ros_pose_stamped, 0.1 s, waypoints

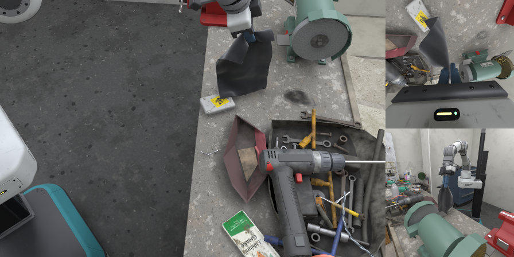R 259 781 217, 8 42 -90, -74 63 23, 5. Camera 687 249 775, -44 36 -82, 64 77 0
pose: {position: {x: 0.2589, y: 0.7812, z: 0.2166}, orientation: {x: -0.389, y: 0.895, z: 0.181, w: 0.125}}
gripper: {position: 0.0047}

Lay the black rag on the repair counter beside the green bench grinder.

pose: {position: {x: 0.2265, y: 0.8083, z: 0.1884}, orientation: {x: -0.381, y: 0.893, z: 0.211, w: 0.113}}
gripper: {position: 0.0000}
